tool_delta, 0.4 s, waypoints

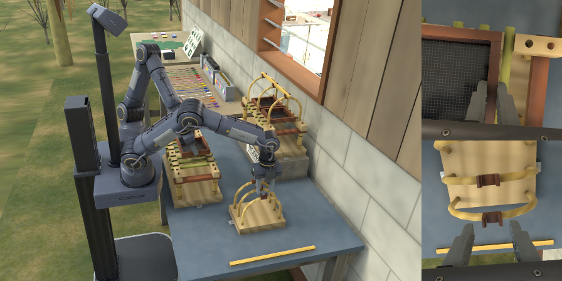R 229 884 1152, 0 100 0, 97 0 24, 44. L -63 868 1414, 33 94 10, 26 1 -96, 11. Base. Camera 1093, 1 50 87, 100 -1 0

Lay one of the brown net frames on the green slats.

R500500500 L482542512499500502489 B500500500
